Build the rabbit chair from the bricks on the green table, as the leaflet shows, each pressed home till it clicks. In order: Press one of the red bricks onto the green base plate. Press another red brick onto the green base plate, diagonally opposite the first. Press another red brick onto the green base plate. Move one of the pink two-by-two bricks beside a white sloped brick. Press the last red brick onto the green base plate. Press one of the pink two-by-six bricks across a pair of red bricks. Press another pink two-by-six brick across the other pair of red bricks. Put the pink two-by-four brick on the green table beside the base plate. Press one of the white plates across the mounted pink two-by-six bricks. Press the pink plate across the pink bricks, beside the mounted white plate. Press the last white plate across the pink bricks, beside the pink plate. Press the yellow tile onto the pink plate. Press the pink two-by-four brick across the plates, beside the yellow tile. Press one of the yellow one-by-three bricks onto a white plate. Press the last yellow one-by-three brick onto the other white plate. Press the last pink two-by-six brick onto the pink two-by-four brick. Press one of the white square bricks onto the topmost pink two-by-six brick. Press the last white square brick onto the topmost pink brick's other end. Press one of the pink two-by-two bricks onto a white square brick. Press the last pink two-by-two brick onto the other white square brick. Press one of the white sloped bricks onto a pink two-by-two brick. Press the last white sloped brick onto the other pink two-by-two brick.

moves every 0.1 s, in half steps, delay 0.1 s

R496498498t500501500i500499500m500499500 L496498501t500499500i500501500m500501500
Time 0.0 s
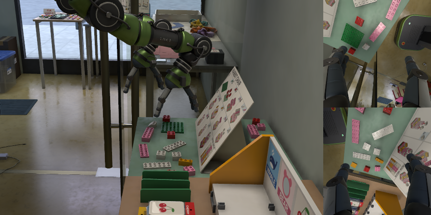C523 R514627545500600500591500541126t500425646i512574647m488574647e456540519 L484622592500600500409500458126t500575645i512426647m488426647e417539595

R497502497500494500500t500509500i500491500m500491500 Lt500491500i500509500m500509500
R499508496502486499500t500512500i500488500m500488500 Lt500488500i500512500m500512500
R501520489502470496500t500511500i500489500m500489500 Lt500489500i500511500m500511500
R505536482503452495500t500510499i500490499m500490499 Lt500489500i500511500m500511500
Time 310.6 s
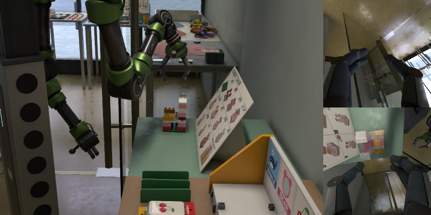C523 R514618615496600500400496507059t500461645i512537646m488538646e470605547 L418718638508578562433458562041t500529645i512472647m488472647e380611609

hold
hold
hold
hold
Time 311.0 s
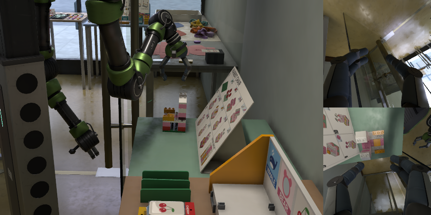C523 R514618615496600500400496507059t500461645i512537646m488538646e470605547 L418718638508578562433458562041t500529645i512472647m488472647e380611609

hold
hold
hold
hold
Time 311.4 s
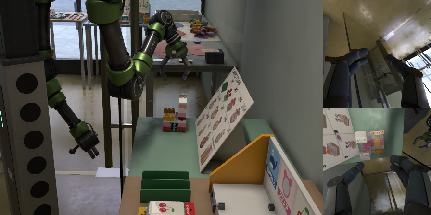C523 R514618615496600500400496507059t500461645i512537646m488538646e470605547 L418718638508578562433458562041t500529645i512472647m488472647e380611609

done
